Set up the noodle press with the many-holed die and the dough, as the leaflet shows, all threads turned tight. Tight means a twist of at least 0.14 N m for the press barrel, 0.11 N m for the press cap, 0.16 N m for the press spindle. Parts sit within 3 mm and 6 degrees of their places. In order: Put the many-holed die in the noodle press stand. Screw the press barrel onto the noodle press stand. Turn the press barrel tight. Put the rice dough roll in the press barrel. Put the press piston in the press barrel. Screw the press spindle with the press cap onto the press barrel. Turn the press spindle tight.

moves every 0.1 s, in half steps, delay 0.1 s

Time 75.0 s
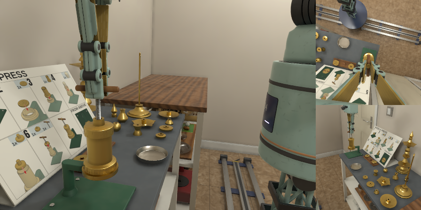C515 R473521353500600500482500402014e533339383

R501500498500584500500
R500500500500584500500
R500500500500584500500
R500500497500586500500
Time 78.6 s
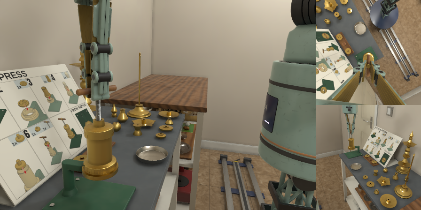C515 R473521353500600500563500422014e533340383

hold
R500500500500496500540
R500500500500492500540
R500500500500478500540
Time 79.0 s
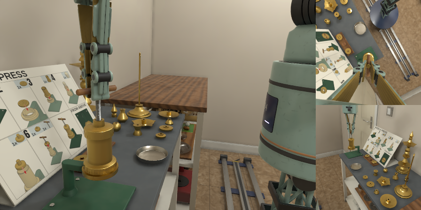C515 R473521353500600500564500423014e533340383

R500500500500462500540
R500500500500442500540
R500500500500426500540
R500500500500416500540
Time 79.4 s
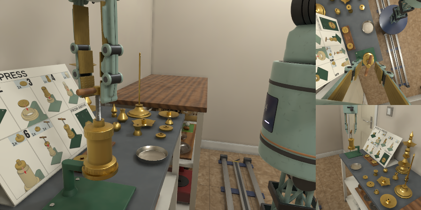C515 R473521353500600500585500448060e533340383

R500500500500414500527
R500500500500416500500
R500500500500416500500
R500500500500416500500
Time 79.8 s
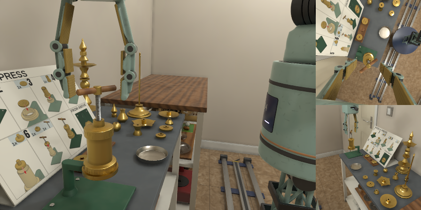C515 R473521353500600500600500508094e533340383

R500500500500416500500
R500500500500416500500
R500500500500414500500
R500500500500414500500
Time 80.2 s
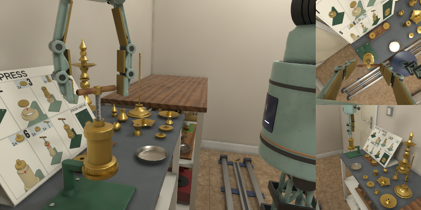C515 R473521353500600500576500565094e533340383

R500500500500416500500
R500500500500416500500
R500500500500416500500
R500500500500416500500
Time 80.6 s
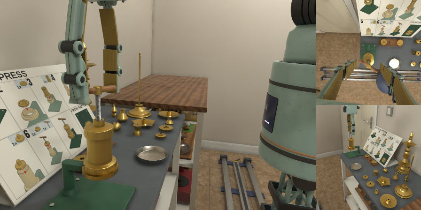C515 R473521353500600500523500597094e533339383

R500500500500418500500
R500500500500446500500
hold
R500500500500498500500
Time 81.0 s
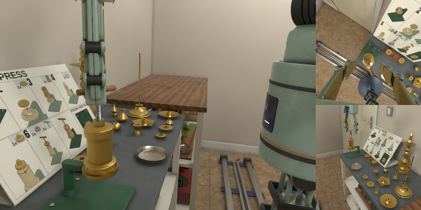C515 R473521353500600500476500597094e533339383

hold
R500500500500502500460
R500500500500502500460
R500500500500500500460
R500500500500500500460
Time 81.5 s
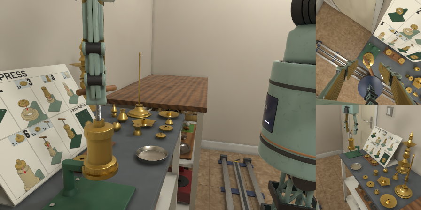C515 R473521353500600500477500597080e533339383

R500500500500500500460
R500500500500500500460
R500500500500500500460
R500500500500500500490
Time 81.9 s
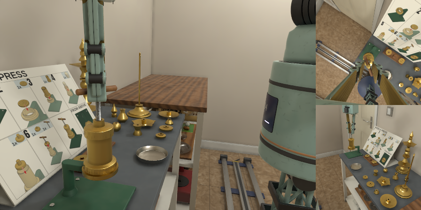C515 R473521353500600500476500597023e533339383

R500500500500500500483
hold
R500500500500504500500
R500500500500530500500
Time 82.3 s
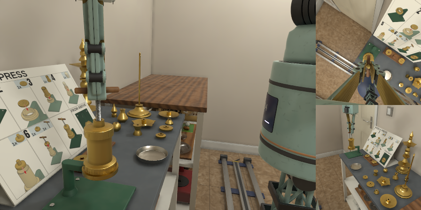C515 R473521353500600500477500597014e533339383

R500500500500562500500
R500500500500580500500
R500500500500584500500
R500500500500584500500
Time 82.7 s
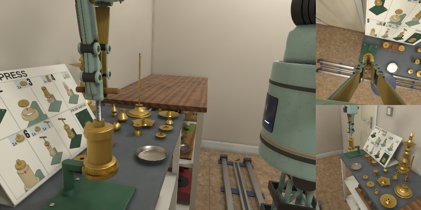C515 R473521353500600500521500598014e533340383

R501500498500584500500
R501500498500584500500
R500500500500582500500
R500500500498582499500
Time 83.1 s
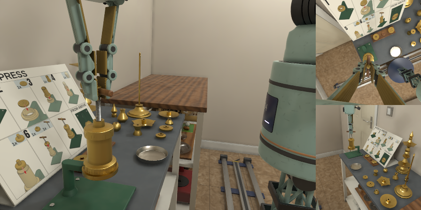C515 R473521354500600500574500567014e533340383

R498500499500584500500
R500500497500584500500
R500500497500580500500
R498500499499576502500
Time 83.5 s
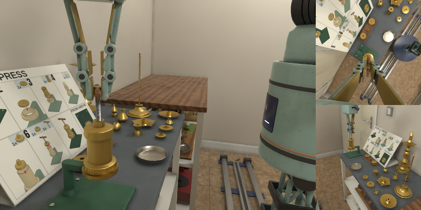C515 R473521354500600501599500512014e533340383

R498500499499564502500
R498500499500550500500
R498500499500536500500
R498500499500526500500
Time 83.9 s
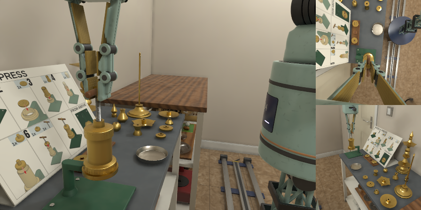C515 R473522354500600501595500470014e533340383

R498500499499514502500
hold
hold
R498500499500504500529
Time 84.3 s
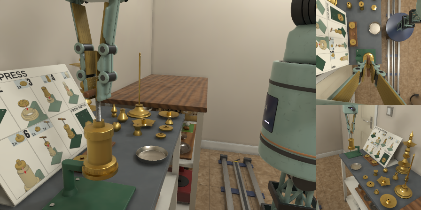C515 R473522354500600500593500463015e533340383

hold
hold
hold
hold
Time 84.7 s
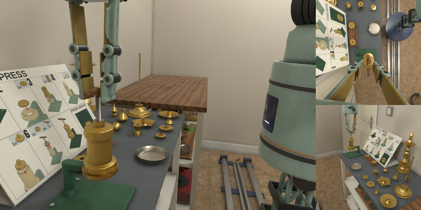C515 R473522353500600501592500462043e533340382

hold
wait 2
R500484500
R500464500
R500444500
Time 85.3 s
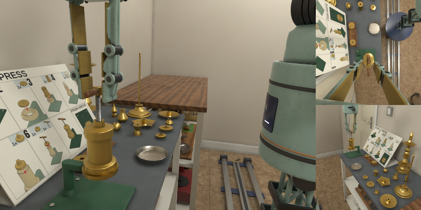C515 R473521353500600500592500462044e533339383

R500438500
R500442500
R500450500
R500464500
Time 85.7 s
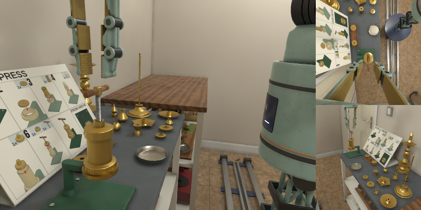C515 R473508353499600500592501462044e541333386

R498476499
R500490500
hold
hold
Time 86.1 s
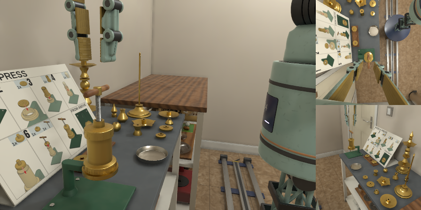C515 R473503353500600500592500462044e544331388

hold
hold
hold
hold
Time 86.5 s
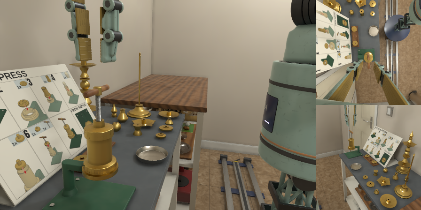C515 R473503353500600500592500462044e544331388

hold
hold
hold
hold
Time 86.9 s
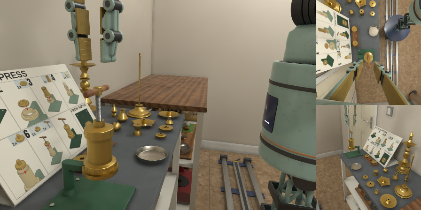C515 R473503353500600500592500462044e544331388

done
